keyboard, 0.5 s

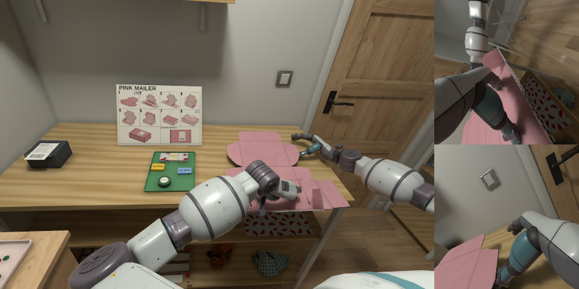R 439 614 918, -88 40 25, 18 -20 96, 119, tips 21 -14 152, 30 130 154, 6 130 154. L 264 633 588, -4 83 55, -100 0 -7, 119, tips 21 14 152, 23 -134 151, 6 -130 155. Base. Camera 649, 3 56 83, 100 -6 0

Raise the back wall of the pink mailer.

R> a57 r49 s38 q14 l1 x1 L> s1 x7 index 3 5 1
